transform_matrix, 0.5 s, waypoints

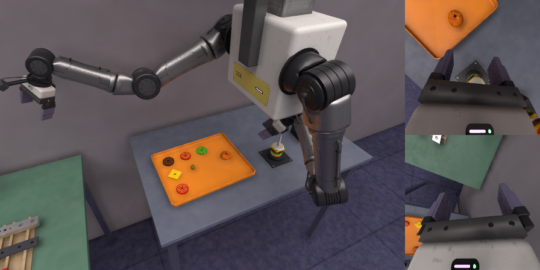R 768 -290 389, 45 -8 -89, 51 -80 33, 94. L -77 -58 174, 44 -47 -76, -74 -67 -1, 71. Base. Camera 525 584 846, -32 -70 -64, -91 41 0
right matrix: 0.737 0.509 0.445 0.768 0.599 -0.796 -0.082 -0.290 0.313 0.327 -0.892 0.389; gripper: 0.094
left matrix: 0.507 -0.742 0.439 -0.077 -0.570 -0.671 -0.475 -0.058 0.647 -0.010 -0.763 0.174; gripper: 0.071
base: 0.000 0.000 0.000

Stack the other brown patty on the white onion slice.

right matrix: 0.737 0.509 0.445 0.768 0.599 -0.796 -0.081 -0.290 0.313 0.326 -0.892 0.389
left matrix: 0.445 -0.835 0.323 0.106 -0.689 -0.550 -0.472 -0.124 0.572 -0.013 -0.820 0.139
